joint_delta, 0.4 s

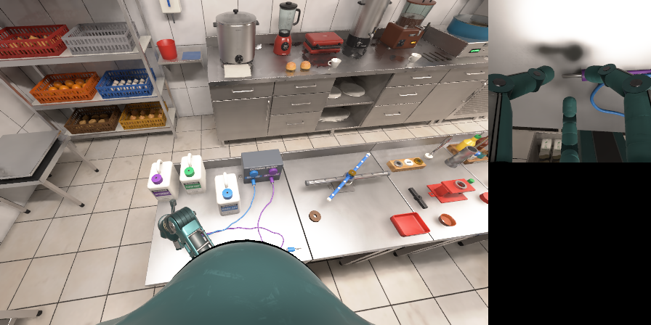R joints -41 -1 108 21 -73 147, 320 262 49, 1 1 -100, -28 -96 -1, 42, tips 0 -29 152, 25 15 152, -25 15 153. Torso joints 741. Base. Camera 104 2 829, 61 1 -79, 2 -100 0

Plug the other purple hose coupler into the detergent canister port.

R559474470548518407502t500500501i501501500m499500500 B500500500
